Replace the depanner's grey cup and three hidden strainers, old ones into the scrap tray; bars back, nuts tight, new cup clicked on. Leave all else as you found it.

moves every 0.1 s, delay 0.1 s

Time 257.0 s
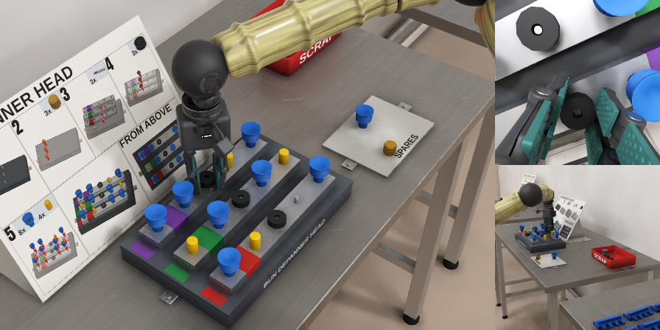C544 R488738479500600500414500449028e597667527

R499500500500446500500e498518509
R499500500500448500500
R498500500500448500500e498514506
R498500500500448500500
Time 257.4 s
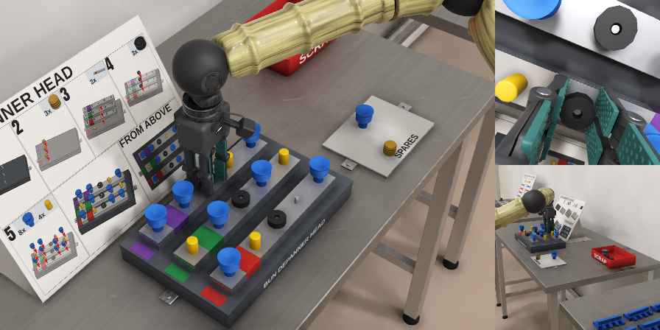C544 R488738480500600500476500403028e597674530

R498500500500448500500e498513505
R498500499500448500500
R499500499499448500500e498513505
R499500499499448500500e498514506
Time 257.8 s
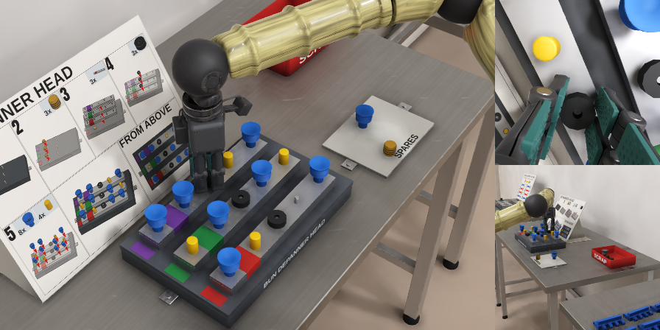C544 R487738480500600500550500414028e596679532

R499500499499447500500
R499500499499447500500e497511503
R499500499499448500500e497514504
R499500499499448499500
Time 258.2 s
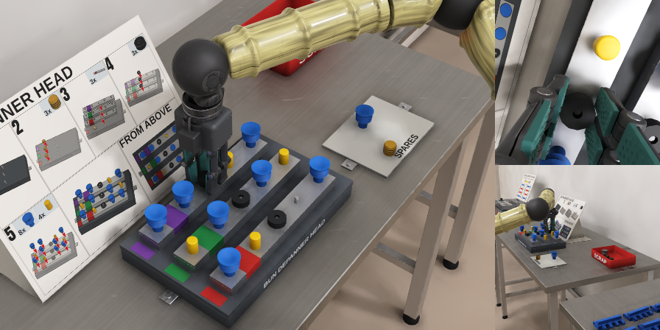C544 R487738480500600501594501465028e595684534

R500500499500448499500e497512503
R500500498500448499500
R500500499500448499500e497511502
R500500499500448499500
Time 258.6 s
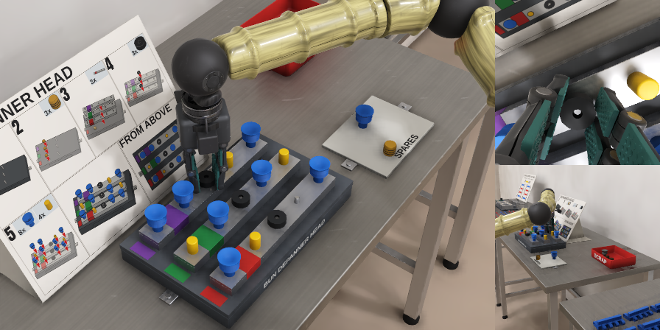C544 R487738480500600500591500541028e594688535

R500500499500448499500e497510502
R501500499500448499500
R501500499500448499500e498509502
R501500500500460499500
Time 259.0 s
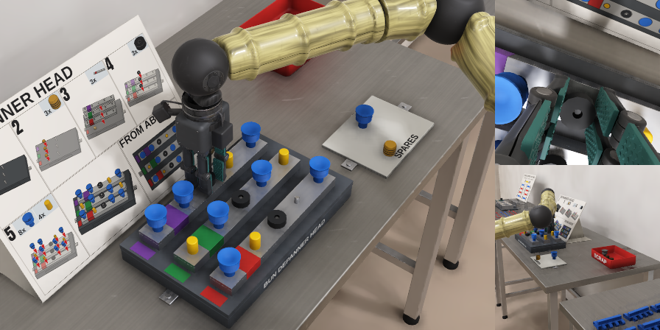C544 R487738479499600500527500596028e593692536

R501500500500481499500
hold
hold
R501500500500500499510
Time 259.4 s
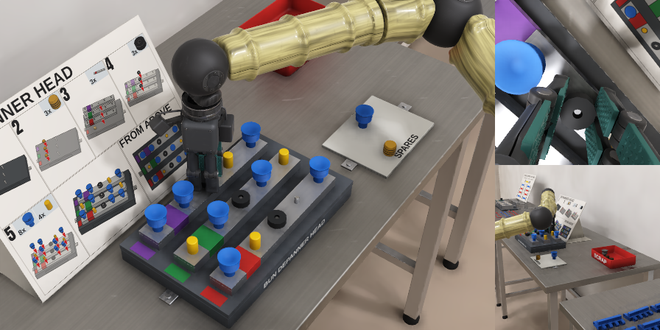C544 R487738479500600500510500600028e593693536

R501500500500500499509
hold
hold
R500500499500504500500
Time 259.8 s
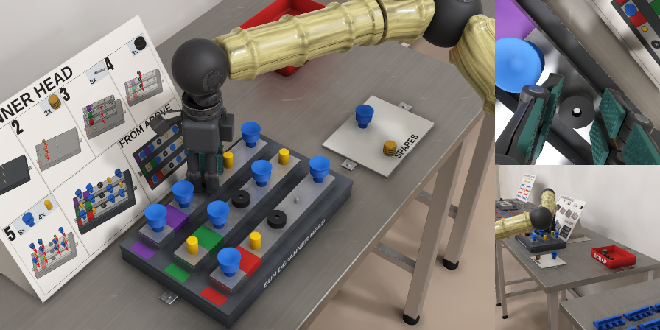C544 R487738480500600500510500600038e593693536

R500500500500522500500e501498500
R500499500501541500500
R500499499501550500500e502492498
R500499498500551501500
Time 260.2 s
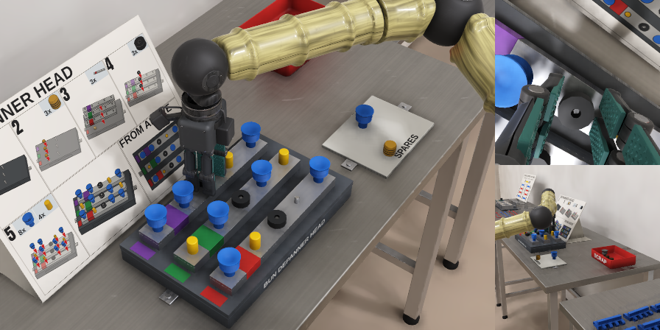C544 R487738480500600500549500587038e594690536

R500500499500551501500e502493499
R500499500500552500500
R500500500500552500500e501492498
R500499499500552500500
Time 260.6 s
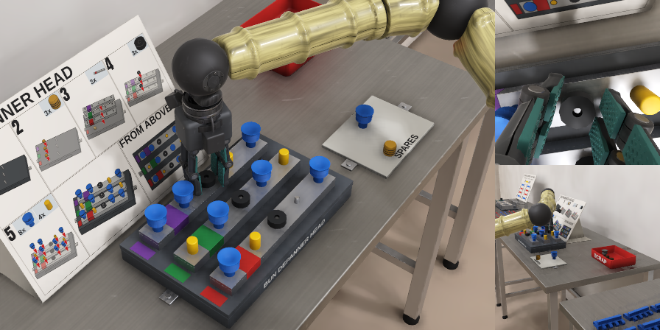C544 R487738480500600500598500518038e594686535

R500499499500551500500e502491497
R500499499500552500500
R500500500500552500500e502490497
R500499500500551500500
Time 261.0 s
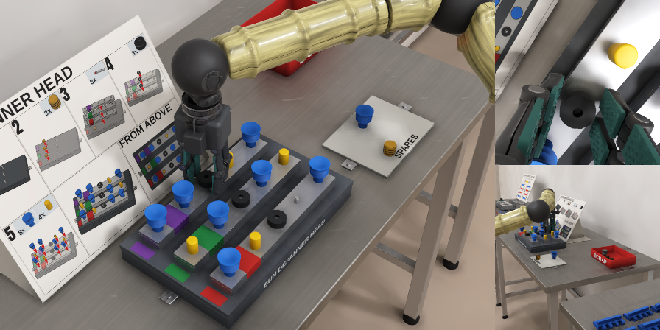C544 R487738479500600500583500444038e595682533

R500500500501551500500e502490497
R500499499501552500500
R500500499500552500500e502490496
R500499499500551500500
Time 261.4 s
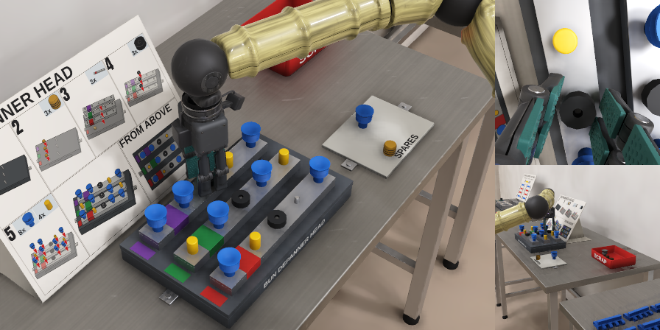C544 R487738479500600500520500402038e596677532

R500500500500551500500e502489496
R499498499500552501500
R500500499500552500500e502488495
R500499499500552500500
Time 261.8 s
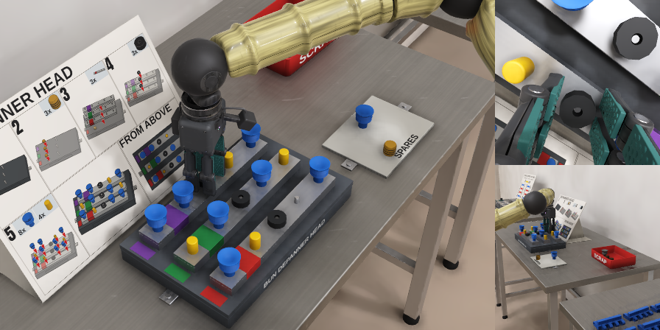C544 R487738479500600500446500416038e597671529

R500500500500553500500e502487494
R500499500500553500500
R500500499500554500500e501486492
R500499499501554500500
